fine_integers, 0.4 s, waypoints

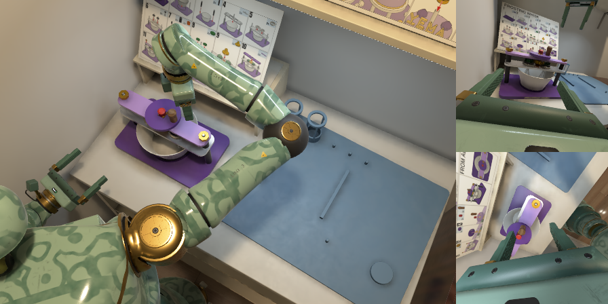R 394 -367 1149, 0 0 -100, -99 12 0, 70. L 391 -64 979, 48 -88 4, -88 -48 -1, 110. Base. Camera -190 -333 2025, 43 -9 -90, -29 -96 -4
39357,-36749,114879,-20766,23497,17,7036,39062,-6381,97904,15268,-9136,16005,11000,0,0,0

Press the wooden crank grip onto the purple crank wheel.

done
